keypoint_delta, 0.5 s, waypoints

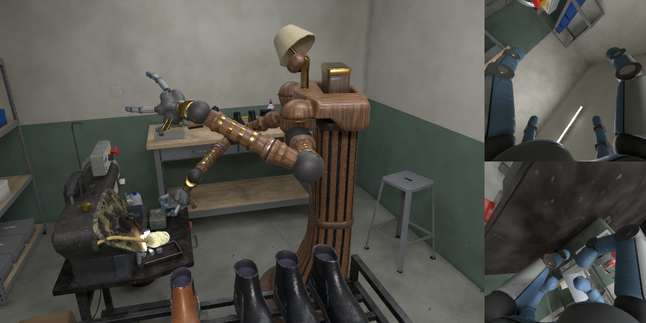R -472 1052 1955, -61 79 -8, -77 -61 -18, 15, tips 0 -1 179, 34 0 132, 0 34 132, -34 0 132. L -359 299 1472, -70 0 71, -71 4 -70, 195, tips 0 110 179, 110 0 179, 0 -110 179, -110 0 179. Base. Camera 1823, -1 36 93, 100 4 0

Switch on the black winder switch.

R490504549512486424516494439t500502499i500499500m500500500r500500501 L500500500500500500500500501 B500500500
